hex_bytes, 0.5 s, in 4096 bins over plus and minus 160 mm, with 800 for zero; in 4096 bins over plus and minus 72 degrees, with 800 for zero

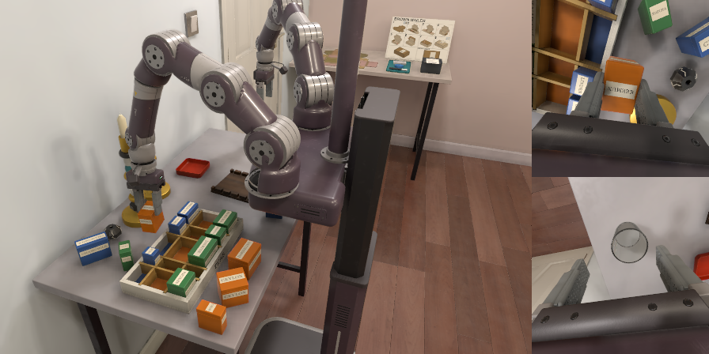R 0 575 1563, 0 100 0, -35 0 -94, 94. L -338 681 911, 0 99 -15, -98 3 20, 44. Base. Camera 813, 0 53 85, 100 -1 0

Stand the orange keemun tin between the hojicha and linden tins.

8008008008008008000007BD3CC7128BF7D222DA43800800800
